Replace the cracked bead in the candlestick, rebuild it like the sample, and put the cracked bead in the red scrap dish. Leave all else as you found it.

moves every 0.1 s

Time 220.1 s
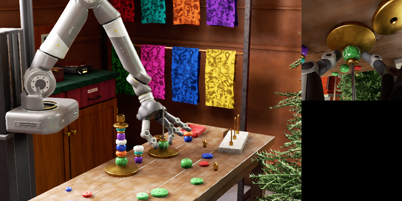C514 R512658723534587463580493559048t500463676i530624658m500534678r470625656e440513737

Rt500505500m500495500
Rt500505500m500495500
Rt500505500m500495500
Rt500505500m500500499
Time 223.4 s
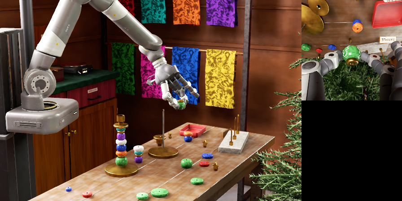C514 R531627759544587477556494582037t500469676i530596676m500529678r470600674e431508737

R521525541500487500500
R520527541501487500500
R520529539501487499500
R519530537501487499500
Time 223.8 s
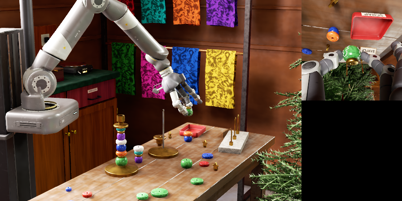C514 R541640780548587486537494593037t500469676i530596676m500529678r470600674e444517744

R518531535501487499500
R516532530501489499500
R511527520501493499500
R506519510
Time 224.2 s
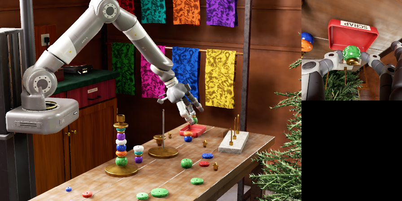C514 R548653791550586493525493597037t500469676i530596676m500529678r470600674e454527751

R502508503501498500500
R500501500500499500500
hold
hold
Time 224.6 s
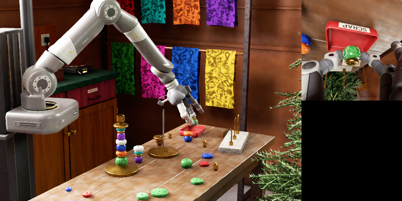C514 R548655792550587494524493597037t500469676i530596676m500529678r470600674e455529752

R499506500
R498512500
R498516501
R499516500
